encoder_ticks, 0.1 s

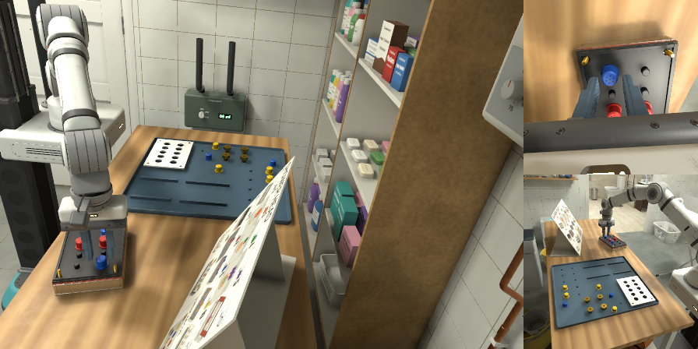R joints 63 53 63 0 63 13, 372 -619 70, 0 -1 -100, -97 -24 0, 29. Torso joints 485. Base. Camera 643 -1196 614, 4 86 -50, 99 1 10
2767,2651,2769,2045,2766,2197,29,485,0,0,2048

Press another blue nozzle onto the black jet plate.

2750,2576,2861,2044,2750,2213,29,485,0,0,2048
